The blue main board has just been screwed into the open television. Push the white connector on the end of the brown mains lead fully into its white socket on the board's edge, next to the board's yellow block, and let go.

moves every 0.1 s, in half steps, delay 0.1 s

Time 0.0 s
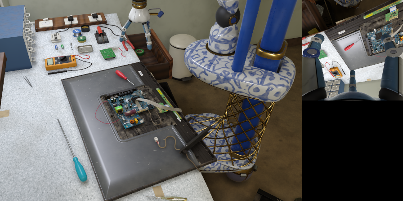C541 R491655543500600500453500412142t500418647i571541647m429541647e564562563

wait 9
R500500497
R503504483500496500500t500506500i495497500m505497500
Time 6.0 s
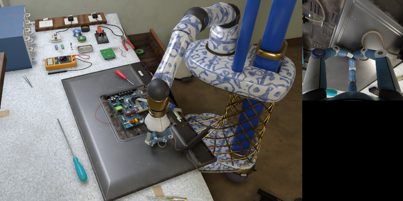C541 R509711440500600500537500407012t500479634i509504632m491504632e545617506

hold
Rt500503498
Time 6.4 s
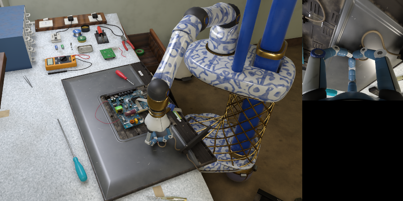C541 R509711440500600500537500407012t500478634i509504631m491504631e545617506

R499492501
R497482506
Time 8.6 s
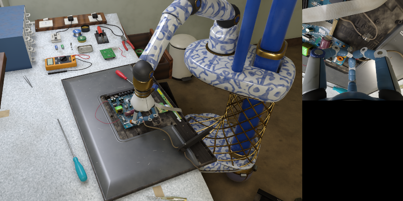C541 R495705464498600506546506412012t500478633i509504631m491504631e538605518

R500510500
R500510500
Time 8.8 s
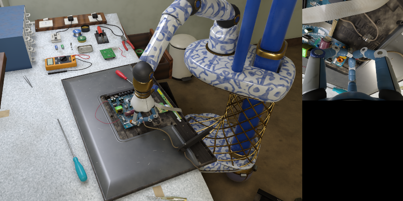C541 R495707464498600506546506412012t500478633i509504631m491504631e538605518

R500506500
hold
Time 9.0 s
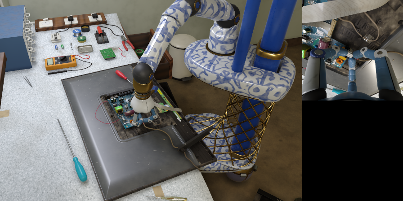C541 R495708464498600506546507412012t500478633i509504631m491504631e538606518

R500500500
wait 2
Rt500501499i495498497m505498497
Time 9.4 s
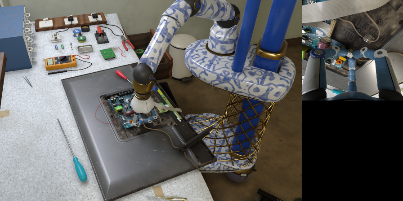C541 R495708464498600506546507412012t500478633i509504631m491504631e538606518

Rt500500501i499500500m501500500
Rt500499500i501500500m499500500
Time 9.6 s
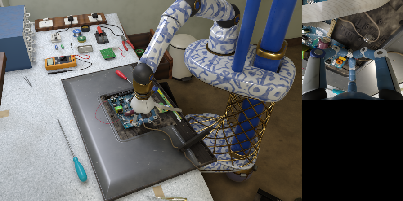C541 R495708464498600506546506412012t500478633i509504632m491504632e538606518

Rt500498500i502501500m498501500
Rt500497500m498501500
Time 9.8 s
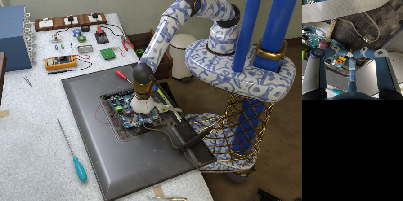C541 R495708464497600506546507412014t500477633i510504632m490504632e538606518

Rt500497500i503501500m497502500
Rt500493500i509506500m491506500
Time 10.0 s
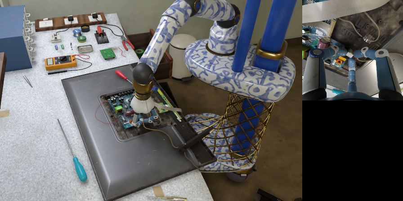C541 R495708464497600506546507412016t500476633i511505632m489505632e538606518

hold
Ri507505501m494505501
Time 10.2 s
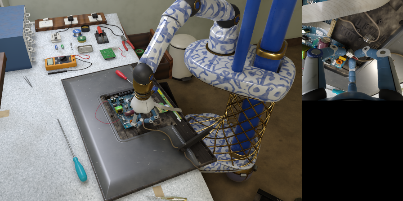C541 R495708464498600506546507412026t500473633i516508632m484508632e538606518

Ri503503501m497503501
hold
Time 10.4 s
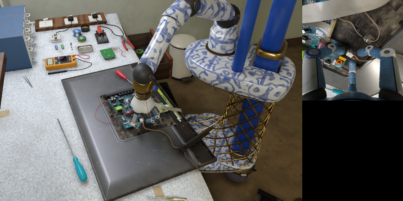C541 R495708464498600506546507412033t500470633i520510632m481511632e538606518

Rt500500499
Rt500501500
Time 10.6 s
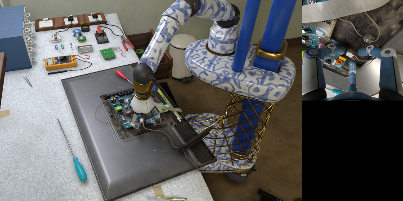C541 R495708464498600506546507412035t500470633i520511633m480511633e538606518

Rt500503500
Rt500504500
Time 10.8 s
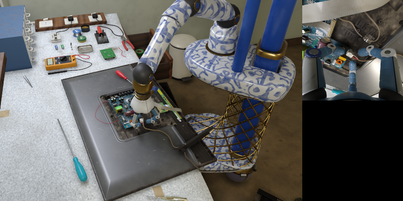C541 R495708464498600506546506412035t500470632i520512633m480512633e538606518

Rt500505500
R500496500t500504500
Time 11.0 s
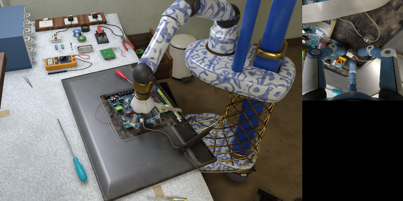C541 R495708464498600506546506412033t500473632i520512633m480512633e538606518

R500492500
R501488499
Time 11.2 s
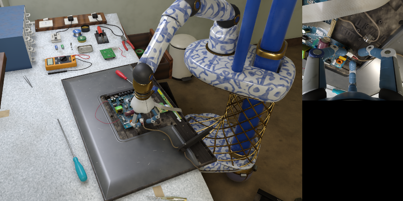C541 R495708464498600506546506412031t500476633i520512633m480512633e538606518

R503486494
R506490489
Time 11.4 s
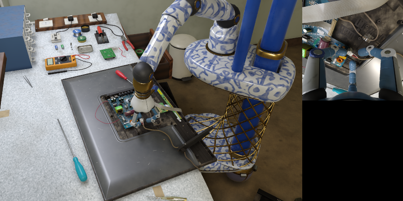C541 R495706463498600506546506412031t500476633i520512633m480512633e538606518

R507496484
R507500487
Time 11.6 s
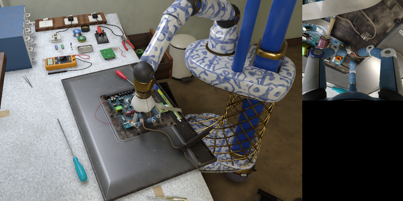C541 R496706462498600506546506412031t500476633i520512633m480512633e539605517

hold
hold
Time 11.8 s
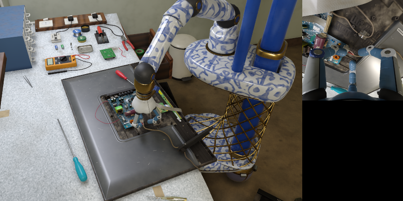C541 R496706461498600506546506412031t500476633i520512633m480512633e539606517

hold
R500504500
R500508500
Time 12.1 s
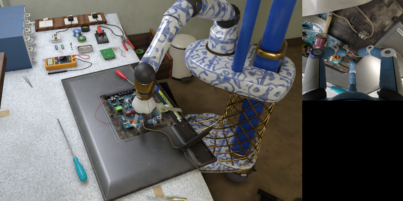C541 R496706461498600506546506412031t500476633i520512633m480512633e539606516

R500510500
R500510500
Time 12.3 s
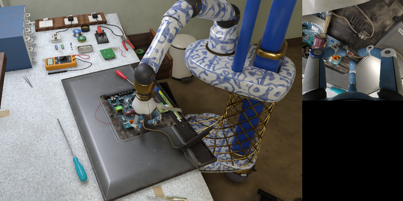C541 R496707461498600506546506412031t500476632i520512633m480512633e539607516

R500508500
R500508500
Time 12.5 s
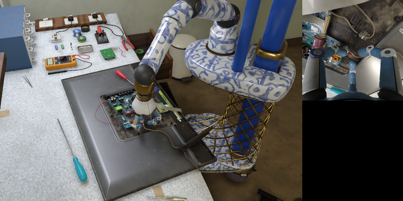C541 R496707461497600506546507412030t500477631i520512633m480512633e539607516

hold
Rt500499502
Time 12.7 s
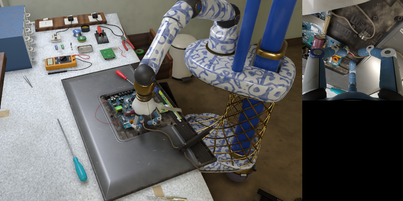C541 R496708461497600506546507412030t500477631i520512633m480512633e539607516

R501506499
Rt500499503
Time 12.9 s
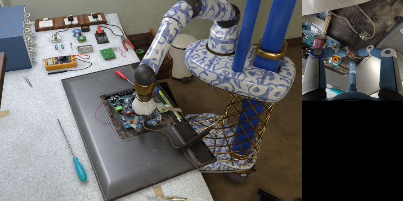C541 R496708461497600506546507412030t500477631i520512633m480512633e539607516

R501504499t500495503i503502500m497502500
R501490499t500491503i506504500m494504500
R500472500t500490503
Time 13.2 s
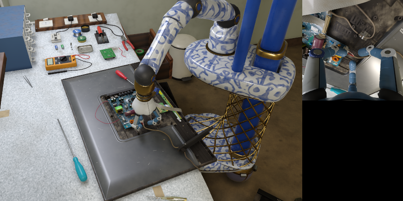C541 R496707461497600506546507412031t500476631i520512633m479512633e539607516

R499446501t500495501i504502500
R500428500t500500499
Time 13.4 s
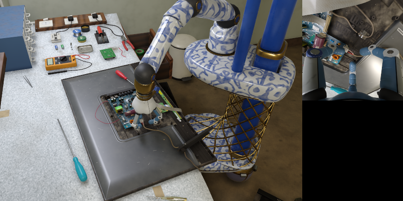C541 R496705461497600506546507412043t500469634i524514633m475514633e539606517

R500418500
R500416500t500502499
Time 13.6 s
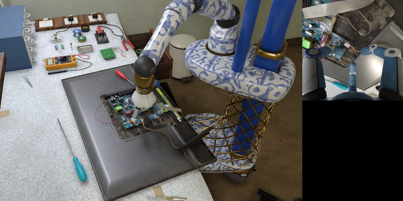C541 R496697461497600506546506412046t500468634i526515633m474515633e540602518

R500428500
R500444500
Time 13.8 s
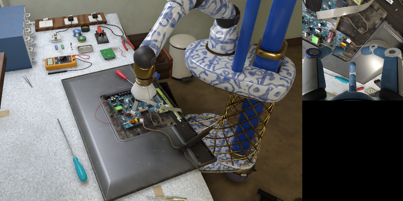C541 R496687461497600506546506412045t500469633i526515633m474515633e542598520

R500462500
R500476500
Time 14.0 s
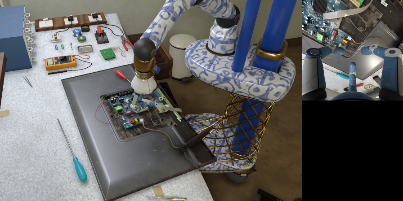C541 R496681461497600506546506412045t500470633i526515633m474515633e543596521

R500488500
hold
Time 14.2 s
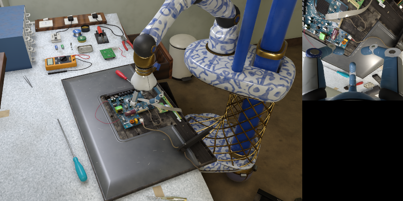C541 R496678461497600506546506412045t500470633i526515633m474515633e543595521

hold
R500500500
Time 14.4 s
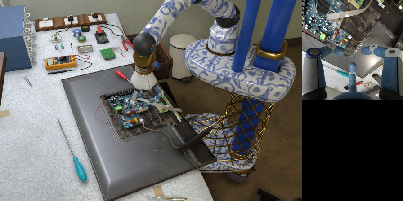C541 R496678461498600506546506412045t500470633i526515633m474515633e543595521

hold
hold
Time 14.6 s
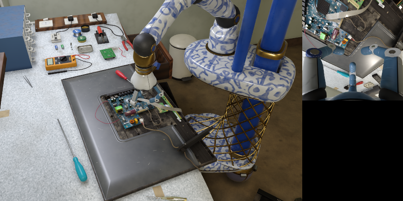C541 R496678461498600506546506412045t500470633i526515633m474515633e543595521

hold
hold
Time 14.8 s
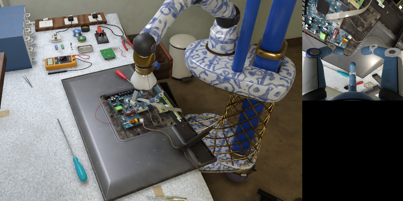C541 R496678461498600506546506412045t500470633i526515633m474515633e543595521

hold
hold
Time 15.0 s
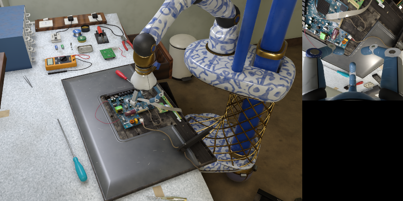C541 R496678461498600506546506412045t500470633i526515633m474515633e543595521

done
